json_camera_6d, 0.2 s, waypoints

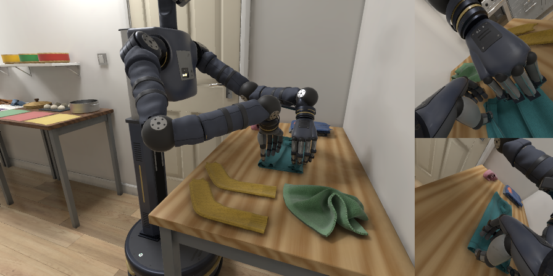R 204 60 821, 3 94 34, 37 -33 87, 29, tips 15 25 124, 21 69 125, 4 69 125, -13 70 122, -28 72 109. L 304 70 788, 1 95 30, 37 -28 89, 30, tips 15 -24 125, 21 -69 125, 4 -69 125, -12 -70 122, -27 -72 109. Base. Camera 1172, -2 -95 -32
{"right": {"position": [0.204, 0.060, 0.821], "rotation": [-0.928, -0.102, 0.359, 0.373, -0.327, 0.868], "gripper": 0.029, "thumb": [0.015, 0.025, 0.124], "index": [0.021, 0.069, 0.125], "middle": [0.004, 0.069, 0.125], "ring": [-0.013, 0.070, 0.122], "little": [-0.028, 0.072, 0.109]}, "left": {"position": [0.304, 0.070, 0.788], "rotation": [-0.929, -0.100, 0.355, 0.369, -0.282, 0.886], "gripper": 0.030, "thumb": [0.015, -0.024, 0.125], "index": [0.021, -0.069, 0.125], "middle": [0.004, -0.069, 0.125], "ring": [-0.012, -0.070, 0.122], "little": [-0.027, -0.072, 0.109]}, "base": [0.000, 0.000, 0.000]}

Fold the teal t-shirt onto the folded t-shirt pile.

{"right": {"position": [0.205, 0.074, 0.829], "rotation": [-0.927, -0.102, 0.360, 0.373, -0.328, 0.868], "gripper": 0.029, "thumb": [0.015, 0.025, 0.124], "index": [0.021, 0.068, 0.125], "middle": [0.004, 0.068, 0.125], "ring": [-0.012, 0.069, 0.121], "little": [-0.027, 0.071, 0.109]}, "left": {"position": [0.304, 0.084, 0.793], "rotation": [-0.931, -0.101, 0.352, 0.366, -0.282, 0.887], "gripper": 0.030, "thumb": [0.015, -0.025, 0.125], "index": [0.021, -0.068, 0.125], "middle": [0.004, -0.068, 0.125], "ring": [-0.012, -0.069, 0.122], "little": [-0.027, -0.072, 0.109]}, "base": [0.000, 0.000, 0.000]}
